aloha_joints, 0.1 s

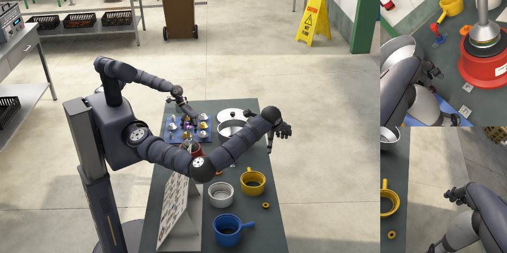R joints 109 75 -86 78 107 -79 -25, 537 -480 364, 0 1 -100, 87 50 0, 96, tips 15 -12 123, 21 106 124, 4 106 125, -13 107 122, -28 104 102. L joints 86 56 -107 102 116 -40 -28, 474 162 99, -22 -14 -96, -48 88 -1, 47, tips 15 -4 125, 15 -89 126, 6 -44 74, -9 -41 65, -21 -39 59. Torso joints 634. Base. Camera -337 -1480 1336, 37 74 -55, 87 -49 -7
[1.496, 0.983, -1.860, 1.786, 2.021, -0.702, -0.491, 0.49, 0.015, -0.004, 0.125, 0.015, -0.089, 0.126, 0.006, -0.044, 0.074, -0.009, -0.041, 0.065, -0.021, -0.039, 0.059, 1.900, 1.313, -1.506, 1.355, 1.861, -1.384, -0.444, 1.00, 0.015, -0.012, 0.123, 0.021, 0.106, 0.124, 0.004, 0.106, 0.125, -0.013, 0.107, 0.122, -0.028, 0.104, 0.102, 0.634, 0.000, 0.000, 0.000]

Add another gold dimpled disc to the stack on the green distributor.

[1.398, 1.019, -1.809, 1.673, 2.098, -0.747, -0.685, 0.49, 0.015, -0.004, 0.125, 0.015, -0.090, 0.126, 0.006, -0.044, 0.073, -0.009, -0.040, 0.066, -0.021, -0.039, 0.059, 1.900, 1.312, -1.506, 1.353, 1.861, -1.385, -0.445, 1.00, 0.015, -0.012, 0.123, 0.021, 0.106, 0.124, 0.004, 0.106, 0.125, -0.013, 0.107, 0.122, -0.028, 0.104, 0.102, 0.634, 0.000, 0.000, 0.000]
